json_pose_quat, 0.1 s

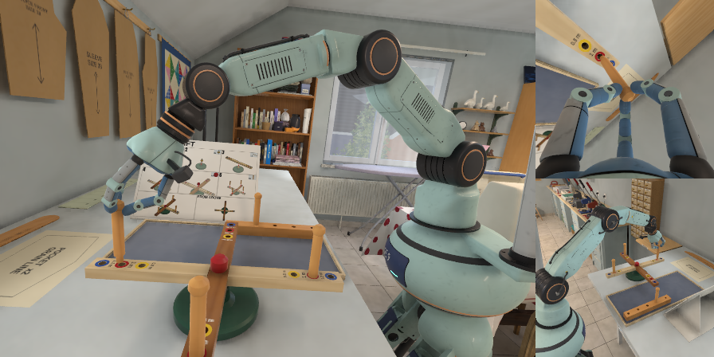R 698 322 1048, 50 22 -84, 77 33 55, 17, tips 0 -13 145, 16 9 146, -15 10 146. Base. Camera 422 728 1212, 6 -97 -22, -99 -8 8
{"arm": {"position": [0.698, 0.322, 1.048], "rotation": [0.155, 0.524, 0.802, 0.240], "gripper": 0.017, "thumb": [0.000, -0.013, 0.145], "index": [0.016, 0.009, 0.146], "middle": [-0.015, 0.010, 0.146]}, "base": [0.000, 0.000, 0.000]}

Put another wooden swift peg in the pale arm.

{"arm": {"position": [0.692, 0.321, 1.047], "rotation": [0.163, 0.522, 0.801, 0.242], "gripper": 0.002, "thumb": [0.000, -0.004, 0.140], "index": [-0.003, 0.002, 0.136], "middle": [0.003, 0.003, 0.136]}}
